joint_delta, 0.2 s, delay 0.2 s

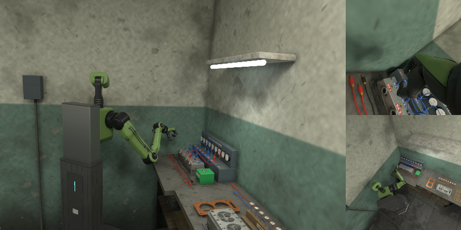R joints 21 29 118 -80 14, 583 -352 994, 36 -35 -87, 89 -17 43, 14, tips 17 27 106, 17 68 108, 6 43 74, -10 40 66. Torso joints 666. Base. Camera -1153 -1085 1513, 90 39 -16, 41 -91 5

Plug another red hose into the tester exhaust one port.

R497504501501504501t500500500i500500500m500501499r500500500 B500500552
